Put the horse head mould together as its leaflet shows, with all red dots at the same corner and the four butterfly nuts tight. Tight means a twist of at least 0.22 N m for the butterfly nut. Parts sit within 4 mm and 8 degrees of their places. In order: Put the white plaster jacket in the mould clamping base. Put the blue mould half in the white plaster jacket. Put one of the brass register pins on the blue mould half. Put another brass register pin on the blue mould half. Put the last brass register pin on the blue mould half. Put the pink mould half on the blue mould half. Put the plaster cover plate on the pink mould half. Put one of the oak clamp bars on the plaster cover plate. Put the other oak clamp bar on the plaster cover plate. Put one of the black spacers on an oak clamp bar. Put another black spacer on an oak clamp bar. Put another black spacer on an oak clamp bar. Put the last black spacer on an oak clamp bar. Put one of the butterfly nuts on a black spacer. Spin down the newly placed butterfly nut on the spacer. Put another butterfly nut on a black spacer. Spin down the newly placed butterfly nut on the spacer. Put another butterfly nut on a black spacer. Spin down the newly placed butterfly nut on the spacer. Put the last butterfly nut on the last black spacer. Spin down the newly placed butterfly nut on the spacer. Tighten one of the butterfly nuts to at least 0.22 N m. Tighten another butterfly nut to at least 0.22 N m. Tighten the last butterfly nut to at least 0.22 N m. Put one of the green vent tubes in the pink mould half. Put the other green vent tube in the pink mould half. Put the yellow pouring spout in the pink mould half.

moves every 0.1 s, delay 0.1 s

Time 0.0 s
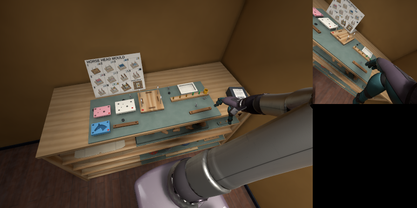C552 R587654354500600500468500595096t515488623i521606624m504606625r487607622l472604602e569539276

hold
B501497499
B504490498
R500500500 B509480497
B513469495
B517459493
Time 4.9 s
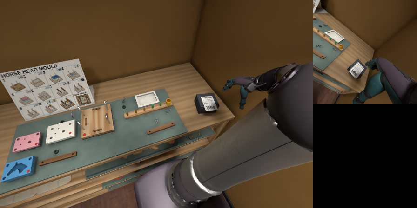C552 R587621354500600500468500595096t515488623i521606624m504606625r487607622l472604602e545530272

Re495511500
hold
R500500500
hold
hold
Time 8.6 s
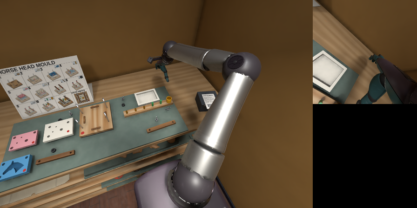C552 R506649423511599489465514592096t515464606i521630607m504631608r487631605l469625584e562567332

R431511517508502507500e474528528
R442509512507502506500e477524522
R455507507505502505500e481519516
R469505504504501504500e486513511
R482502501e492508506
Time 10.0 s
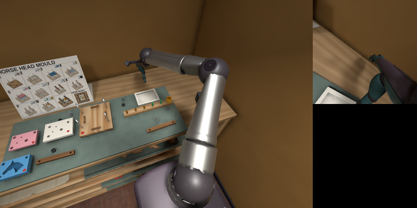C552 R476654431500600500467500594096t515464606i521630607m504631608r487631605l469625584e550580346

hold
R501501499t500503504i500494505m500495505r500494505l501497504
R501505499501500501500t500511509m500489509r500489509l503492509
R501520498i500494505r500494505
R501536498502501501500t500503502i500494504m500494504r500494504l502495505
R500545499t500499500i500494504m500497502r500497502l500498502e496517509
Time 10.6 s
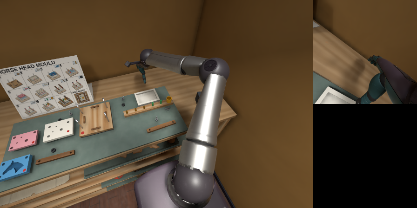C552 R477656431500600500467499594096t515472613i521624612m504622616r487623612l471618591e550580346

R500543499t500499499i500496503m500499501e496519509
R500535499501500501500t500501501
R501525498t500503501
R500514498
Rt500501500
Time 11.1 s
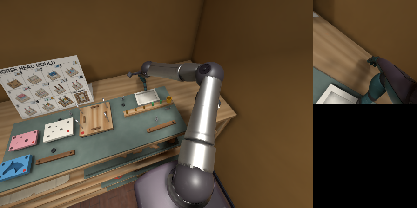C552 R477673430499600502467498595096t515473614i521619616m504619617r487620614l471616593e549587349

Rt500500501
hold
hold
R500507500
R499513500
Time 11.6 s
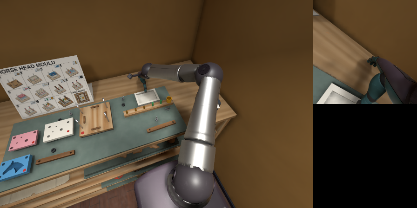C552 R476675430499600502468498595096t515474616i521619616m504619617r487620614l471616593e549587349

R499514500
R499510499
R500507499
R500507499
R500506500
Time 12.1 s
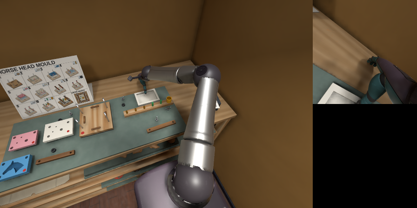C552 R476679431499600502468498595096t515474616i521619616m504619617r487620614l471616593e547589350

R499503501
R499501503
R498499506
R497499508
R497499510t499501500
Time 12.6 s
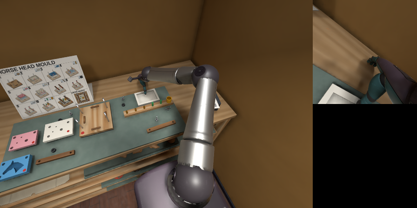C552 R476681432499600502468498595096t516474615i521619616m504619617r487620614l471616593e546591351

R497499510
R497499509t499502500
R497499507
R498499504e497507503
R499499503e499507502
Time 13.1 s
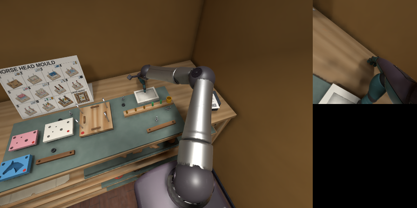C552 R474681436499600502468498595096t515475615i521619616m504619617r487620614l471616593e544594352

hold
hold
hold
R501490499
R501480497
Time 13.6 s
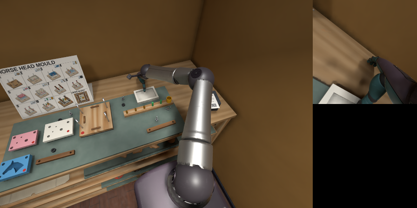C552 R474681437499600502468498595096t515475615i521619616m504619617r487620614l471616593e544595352

R503469488
R506466475t500499500e515470487
R511475458e521464482
R515487446e523463479
R515499444e520468479
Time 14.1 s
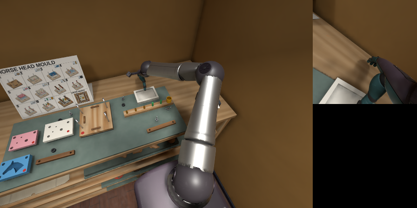C552 R477670425499600503468497595096t515475615i521619616m504619617r487620614l471616593e551582346

R513505449e515476483
R509510463499499500500
R505511476
R503509489
R501505495
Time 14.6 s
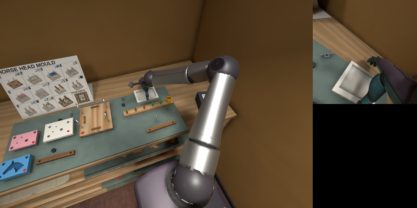C552 R480673411499600502467497594096t515475615i521619616m504619617r487620614l471616593e555575342

hold
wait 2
R500503499
R500506499
R500508499500500499500
R500507500
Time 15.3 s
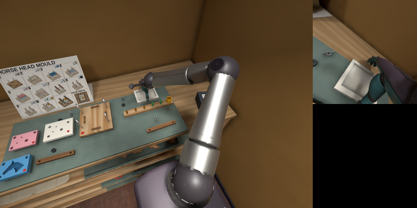C552 R480675411499600502467498594096t515475615i521619616m504619617r487620614l471616593e555576342

R500508500
R500510499
R501511499
R501510499
R501506499
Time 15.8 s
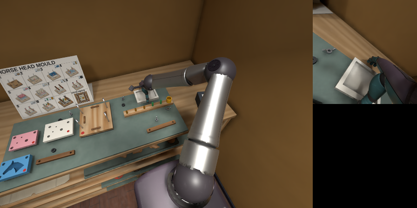C552 R480679411500600502467498594096t515475615i521619616m504619617r487620614l471616593e554578343

hold
hold
R500500499
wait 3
Rt500502502i500495504m500495504r500495503l500495504
Rt500505503i500495503
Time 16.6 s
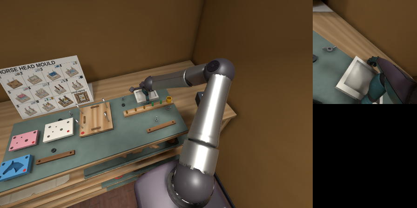C552 R481681411500600502467498594096t515475616i521618617m504619618r487619614l471615594e554579344

Ri500494504m500494504r500495503
Ri500493504m500494504r500496503l500495504
Rt500502501i500495503m500494503r500496503l500495504
Rt500502501i500494503m500494503r500496503
Rt500503502i500498501m500493502r500495503l501493504
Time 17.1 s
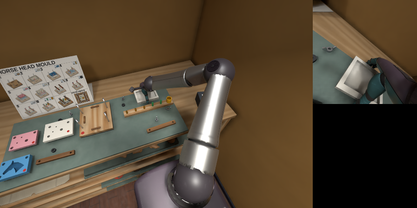C552 R480681411500600502467498594096t515480619i521611622m504610624r488612619l471608600e554579344

Ri500499500m500494501r500495502
Rt500505503m500499500r500494502
Rt501506503r500495501l500500501
Rt501504502r500501500
Rt501513503i500494502m500495501r500498501
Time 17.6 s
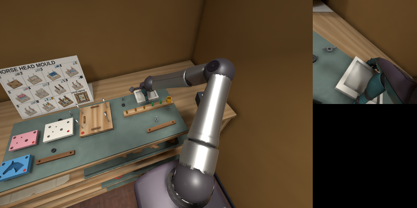C552 R480681411500600502467498594096t515483621i521609622m504608625r488607621l472603603e554579344

Rt500526504i500487504m500491501
Rt501534504i500483505m500487502r500494502
R500498500i500483504r500493502
R500493500t500530503
R500484500m500486501r500492502
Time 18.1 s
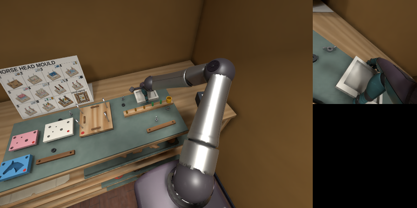C552 R481680411500600502467498594096t516488622i521609622m504608625r487608621l473601604e554579344

R500470499t498529503
R500458498i500481505r501492502e504478486
R496446496500498500500e506475483
R489441492500493500500t496529503e507477482
R476445483500485500500e507483486
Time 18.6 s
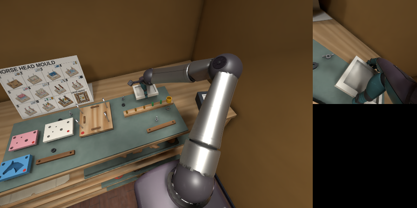C552 R479663410499600502465498593096t517488623i521609622m504608625r487608621l473601604e556570338

R464456473500477500500t495529503m501486502e506493493
R454469466500471500500e504505502
R449479463500467500500e502515509
R446485461500465500500e498523515
R445487460500464500500e494528519
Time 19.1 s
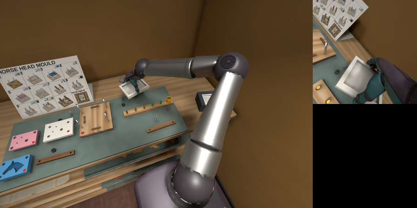C552 R461650397499600502430498572096t515488623i521609622m504608625r488608621l473601604e557571338

R445487460500465500500e489531522
R446488460500465500500t495528502m501485501
R446488460500465501500
R446488460500465501500
R445488460500465501500e462532522
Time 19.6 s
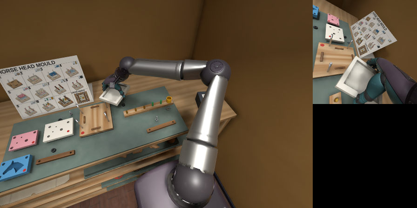C552 R440646382499600501406498533096t515488623i521609622m504609625r488609621l472601604e552581346

R445488460500465500500e453533521
R446490460500465500500
R449494462500467500500
R460505469500473501500
R472516478500481501500
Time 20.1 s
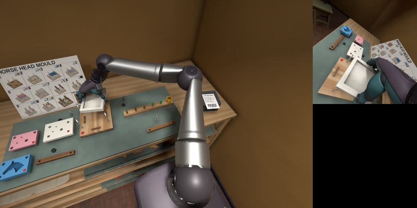C552 R417642366498600500401498483096t514488623i521610622m504609625r488609621l472601604e533594354

R486521488500490501500t497526503r501490502
R495519495
R500512498
R501505499
hold
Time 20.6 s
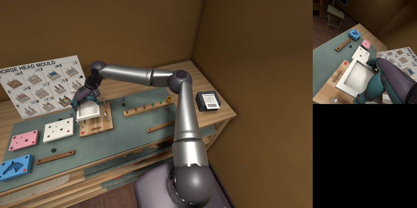C552 R411650361498600500404498471096t514487622i521609622m504608625r488608621l472601604e525600355

Rr500492502
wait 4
R502498500
hold
hold
R502506500e497508502
R502516500499500499500t498526503m500485502
R502531500
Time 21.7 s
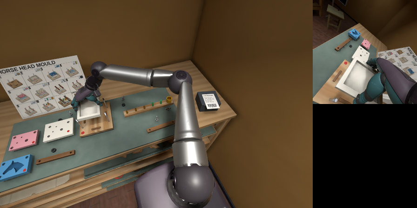C552 R412653362498600499404498471096t514487622i521609622m504608625r488608621l472601604e525602356

R502540500499500498500
R502542499
R501536499e497523502
R501527499e500518501
R501518499
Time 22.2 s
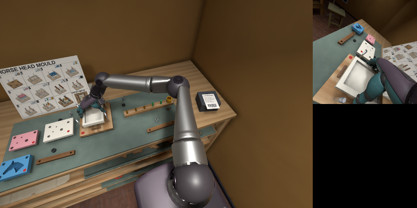C552 R412668362500600498404500471096t515487622i521609622m504608625r488608621l472601604e524608356

R501509499
hold
hold
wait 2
R501500499500499501500
R501504499
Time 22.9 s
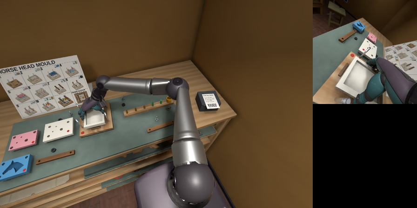C552 R412671362500600498404499471096t515487622i521609622m504608625r488608621l472601604e524611356

R501507499t498525503i499481504r501491502
R501506499500500500500
hold
hold
R501501499t497518504i500487504m500489502r501493502
Rt499506502i500496502m500496501r500498501l500501500
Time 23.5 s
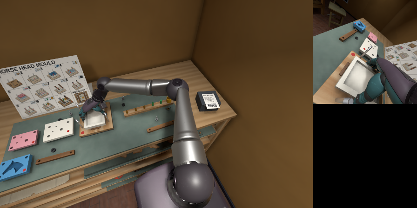C552 R412673362499600498405499470096t515487622i521608622m504608625r488608621l472601604e524613357

Rt500499500i500501499m500501499r500501499
Rt501499500i500504497m500504498r500504498l500502499
R501500500t501498499i500506496m500506497r500506496l500504498
Rt498490494i500513491m500511493r500512493l500510493
Rt500490493i500509495r500507496
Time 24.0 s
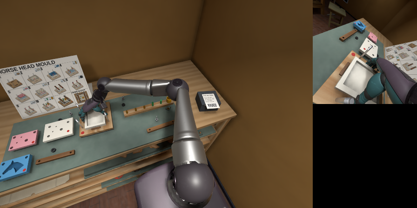C552 R412674362499600498405498470096t515482621i521611620m504611623r488610619l472603603e524613357

Rt500494496i500503499m500504497
Rt501500499i500497503
Rm500498501
Rt500502501
Rt500502501
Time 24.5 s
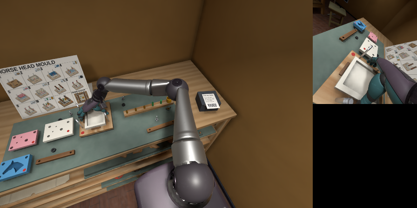C552 R412673362499600498405499470096t515476616i521617618m504617619r488618615l473609599e524613357

R501498499l499503497
R501491499
R501481499
R501466499501500500500
R501455499e501477498
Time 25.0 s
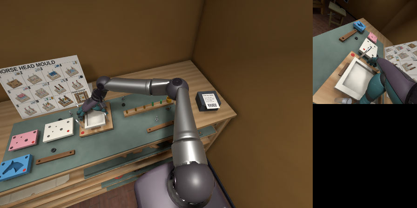C552 R412671362499600498405499470096t515478617i521616618m504617619r488618615l473609599e524611356

R501447499e501474497
R501446499501500500500e499476497
R501454499
R501464499
R501479499
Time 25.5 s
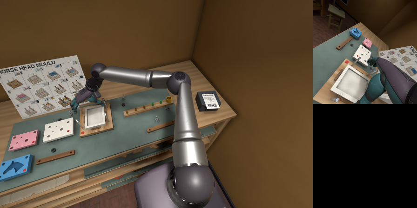C552 R412652362499600500405499470096t515478617i521616618m504617619r488618615l473609599e524601355

hold
hold
hold
hold
B500503500
B500512500
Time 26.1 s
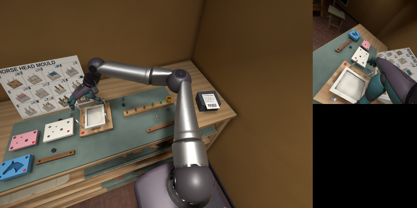C552 R412647362500600500405500470096t515478617i521616618m504617619r488617615l473609599e524599355

B500525500
B500538500
R498500498 B500549500
B499557500
B499563500
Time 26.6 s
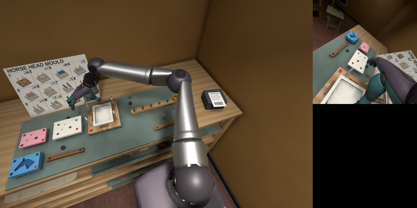C552 R411647361499600500405499470096t515478617i521616618m504617619r488617615l473609599e523599355

B500565500
B500565500
B500562500
B500556500
B500547500
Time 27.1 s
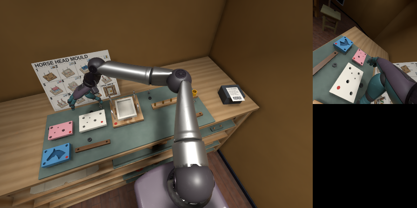C552 R412647362500600500405500470096t515478617i521616618m504617619r488617615l473609599e524598355

B500536500
R503498500500500500500 B500523500
B500510500
hold
hold
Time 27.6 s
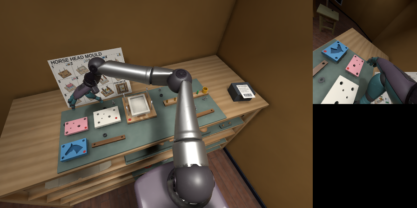C552 R413646362500600500405500470096t515478617i521616618m504617619r488617615l473609599e525598355

hold
hold
R500500499
hold
hold
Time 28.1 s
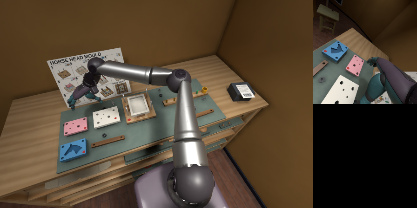C552 R412646362500600500405500470096t515478617i521616618m504617619r488617615l473609599e524598355

hold
R501499499t500502501i501497502m501499501r500493502l499502498
Rt500505503i502494504m501495503r500466503l500487506
Rt501509505i502492505m502492505r501430479l503450503
Rt501509505i502492505m502491506r502432454l506432477
Rr501460452l505446454
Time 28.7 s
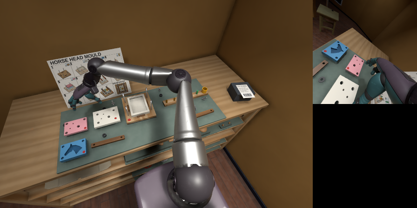C552 R412647362500600500405500470096t515485622i523609623m506610624r489551599l476560604e524598355

Rr501489469l503479460
Rr501499493l501498481
Rr501500498l500501494
R501497497500498500500r500500498l500500496
R499495493500494500500r500500498l500501497
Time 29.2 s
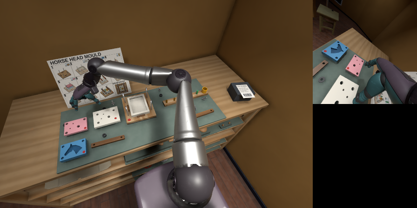C552 R412646362500600500405500470096t515488623i524604625m506607626r490540569l479539562e524598355

R496496485500486500500r500500498
R493503474500475500500r500500498
R490511464500465500500
R487517457500459500500r500500499e460527498
R486520454499456500500e455528494
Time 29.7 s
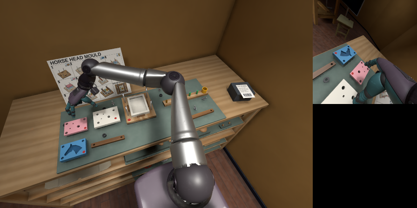C552 R409648353500600500418500443096t515488623i524604625m506607626r490540566l479540560e518601355

R486521453499456500500e449526491
R487521454499455500500
R487520454500455501500
R487521454500455501500
R486521453500455500500e442513472
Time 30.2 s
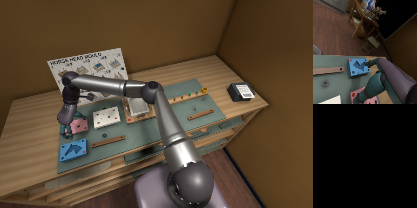C552 R403657333500600499470499405096t515488623i524604625m506607626r490540566l479540560e497611351

R487521455500457500500
R488519460500462500500
R492518468500469500500
R495517478500479500500
R498515487500488500500
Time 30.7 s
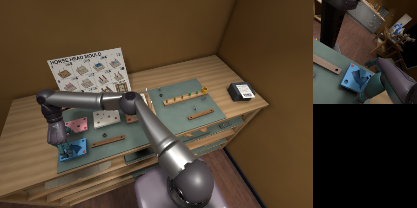C552 R398666317500600499526499403096t515488623i524604625m506607626r490540566l479540560e476615340

R499509494500495500500
R501503497500498500500
R501500499
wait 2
R501503500
R502506500
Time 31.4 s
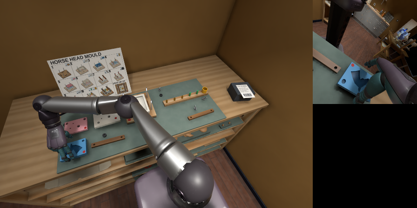C552 R397669315500600499533499406096t515488623i524604625m506607626r490540566l479540560e472617337

R502509500
R502509500
R502510499
R501511499
R501508499
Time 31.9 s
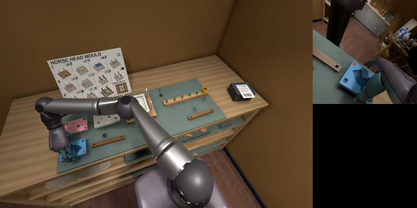C552 R397673315500600499533499406096t515488623i524604625m506607626r490540566l479540560e472618337

hold
hold
hold
Rt500505501i500495500m500495499
hold
Ri500497500m500496500
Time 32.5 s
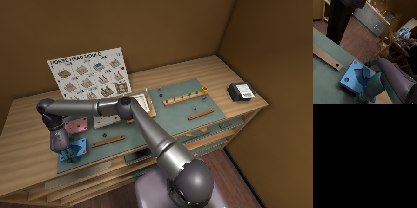C552 R397675315500600499533499406096t516489623i524603625m506606626r490540566l479540560e472619337

Rt499506500i500503499m500494500
Rt499506500i500507498m500494500
Rt500506500m500495500
Rt500506500m500495500
Rt500506500m500495500
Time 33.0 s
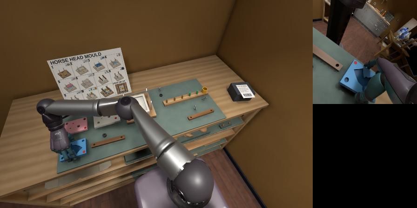C552 R397675315500600499533499406085t515498624i523601626m506597625r490540566l479540560e472619337

Rt500502500i500501500m500499500
Rt500513501i500495501m500494500r500500499l500500498
Rt501524500i500489503m500489500r500500497
Rt501532498i500486503m500484499l501500497
R501498499m500483499r500500497
R501492499t501530498i499489502m500481499r500500497l501501498e500501499
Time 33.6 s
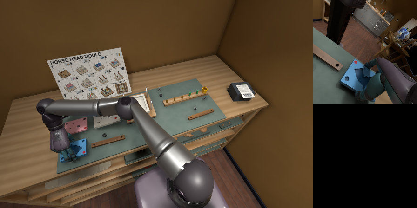C552 R397675315500600499533499406079t515503625i524598627m506596625r490540563l479540557e472619337

R503485500500501500500r500500497l501500498
R509476507500505500500r500500497l500500498
R518472515500510500500r500500497l500500498
R530470527500517500500
R540472535500523500500r500501497l500501498e558492536
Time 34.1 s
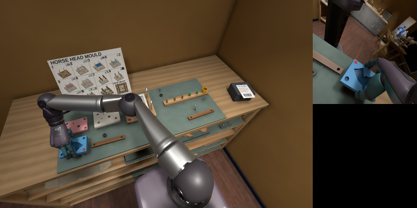C552 R400668318500600499527499404079t516503625i523598627m506596625r490540559l479540554e476617340

R546475541500527500500
R548477542500528500500
R548478542500529500500t500530497r499501499l500501498
R548477542500529500500e572490518
R548477543500529500500e569493513
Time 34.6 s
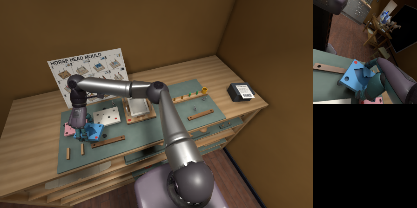C552 R418659335500600500487500401079t515503625i523598627m506596625r490541557l478541552e503614353

R549477543499528500500r500502499
R548477543500528500500
R549478543500528500500
R548478543500529500500e560490495
R548478543500529500500
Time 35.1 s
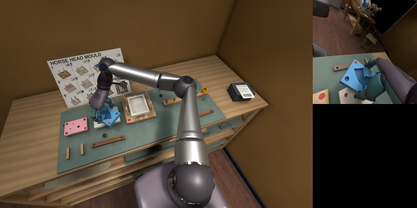C552 R440648355499600500444499417078t515503625i523598627m506596625r490543556l478542551e537608356

R548478543500529500500
R548477542500528500500
R548478542500528500500e547488484
R548479542500528500500e543490483
R547488542500528500500e538494484
